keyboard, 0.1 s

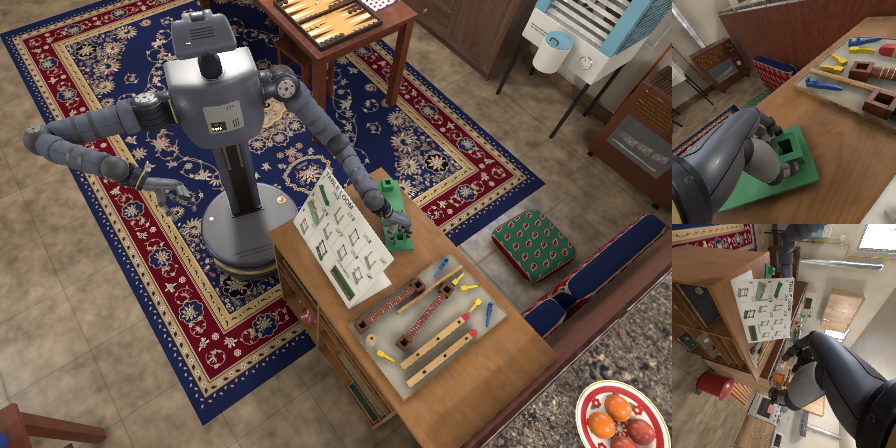R -420 1134 682, 46 57 -67, 82 0 57, 30, tips 15 16 124, 15 78 125, 6 43 74, -10 40 66, -21 39 60. L 307 1460 779, 8 94 -33, -98 1 -20, 24, tips 16 -19 124, 15 -71 125, 6 -45 63, -10 -43 56, -22 -42 51. Base. Camera 1499, 4 87 50, 100 -4 0

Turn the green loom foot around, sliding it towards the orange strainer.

L> d4 w2 q4 x15
